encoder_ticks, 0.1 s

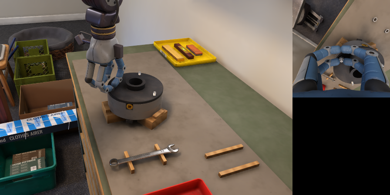R joints -28 16 111 0 53 -14, 741 223 103, 0 0 -100, 75 66 0, 0, tips 18 -7 130, 18 7 130, -18 12 131, -18 -12 131. Torso joints 293. Base. Camera 617 -377 483, 31 77 -56, 94 -35 4
1734,2234,3310,2047,2649,1892,0,18,-7,130,18,7,130,-18,12,131,-18,-12,131,293,0,0,2048

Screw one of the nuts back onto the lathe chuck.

1733,2238,3304,2047,2650,2001,1,18,-10,130,18,10,130,-18,11,130,-18,-11,130,293,0,0,2048
